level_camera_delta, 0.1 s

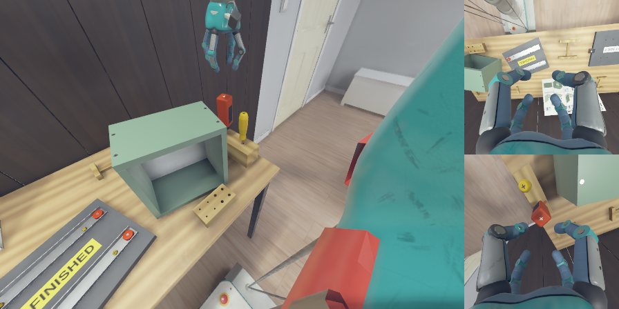R -26 139 494, -3 100 4, -89 -5 45, 58, tips 0 -36 123, 35 0 123, 0 35 123, -35 0 123. L -394 -61 -105, 1 100 -1, -5 -1 -100, 48, tips 0 31 123, 31 0 123, 0 -30 123, -30 0 123. Base. Head -46 46. Camera 461, 0 72 70, 100 0 0

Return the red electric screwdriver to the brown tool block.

done
